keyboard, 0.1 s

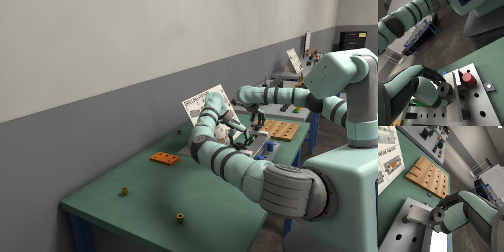R 308 470 1238, 0 100 0, 80 0 60, 31, tips 14 18 104, 21 61 105, 5 61 105. L 186 470 1032, 1 100 0, -100 1 5, 31, tips 13 -17 104, 20 -61 105, 5 -61 105. Base. Camera 589, -1 34 94, 100 4 0

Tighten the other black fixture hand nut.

R> q9 z3 L> q9 z3 thumb 1 1 0 index 0 -2 0
